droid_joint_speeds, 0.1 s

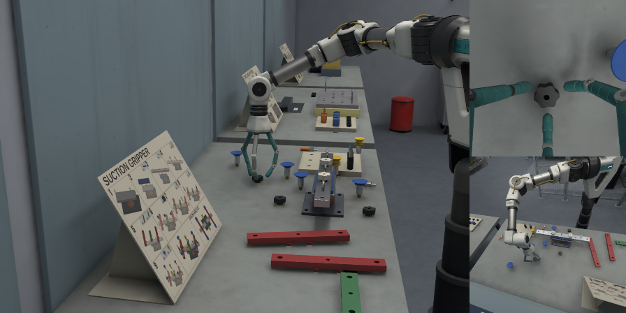R joints 82 89 -109 78 -80 62 45, 382 -610 29, 2 7 -100, -51 86 5, 52, tips 0 -32 199, 28 16 199, -28 16 200. Torso joints 455. Base. Camera 907 1117 603, -24 -93 -27, -97 25 0

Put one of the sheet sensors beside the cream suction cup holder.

[0.21, 0.25, 0.43, 0.30, -0.26, 0.64, 1.01, 0.71, 0.000, 0.000, 0.000, 0.000, 0.000, 0.000, 0.000, 0.000, 0.000, 0.000, 0.000, 0.000, 0.00]
